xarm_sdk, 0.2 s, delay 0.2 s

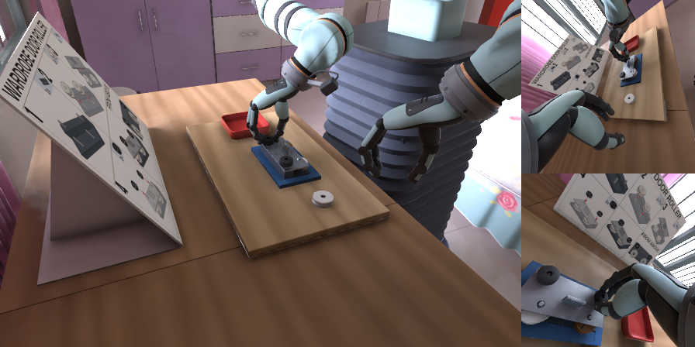R 477 54 57, 0 0 -100, 83 -56 0, 14, tips 13 26 104, 20 54 105, 5 51 105. L 471 334 130, 0 0 -100, -54 84 0, 33, tips 12 -17 105, 20 -62 105, 5 -62 105. Base. Camera 838 569 392, -46 -69 -55, -83 56 0
right.set_servo_cartesian([477.1, 53.7, 56.9, -179.9, -0.1, 56.1])
right.set_gripper_position(151)
right.move_thumb(12.6, 25.7, 104.4)
right.move_index(19.7, 54.3, 105.4)
right.move_middle(4.9, 51.0, 105.1)
left.set_servo_cartesian([471.4, 334.0, 130.0, -180.0, 0.1, -147.2])
left.set_gripper_position(347)
left.move_thumb(12.4, -16.6, 104.7)
left.move_index(20.1, -62.1, 105.3)
left.move_middle(5.2, -62.1, 105.4)
base.move(0.0, 0.0, 0.0)

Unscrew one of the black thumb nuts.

right.set_servo_cartesian([477.5, 53.4, 57.2, -179.8, 0.0, 71.3])
right.set_gripper_position(0)
right.move_thumb(14.7, 45.7, 97.4)
right.move_index(18.2, 43.5, 102.2)
right.move_middle(4.9, 42.0, 101.1)
left.set_servo_cartesian([471.3, 333.8, 130.1, -180.0, 0.1, -147.2])
left.set_gripper_position(350)
left.move_thumb(12.3, -16.4, 104.7)
left.move_index(20.3, -62.6, 105.5)
left.move_middle(5.0, -62.5, 105.0)
base.move(0.2, 0.0, 0.0)
